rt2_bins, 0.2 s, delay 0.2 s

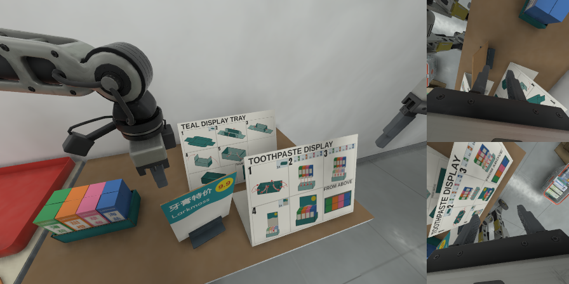R 331 -389 1167, 0 0 -100, -50 -87 0, 75. L 320 118 1097, 0 2 -100, 91 42 1, 34. Base. Head 0 40. Camera 125 0 1355, 77 0 -64, 0 -100 0

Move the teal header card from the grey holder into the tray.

0 128 128 128 128 128 128 81 125 108 127 128 127 129 180 128 128 128 128 128
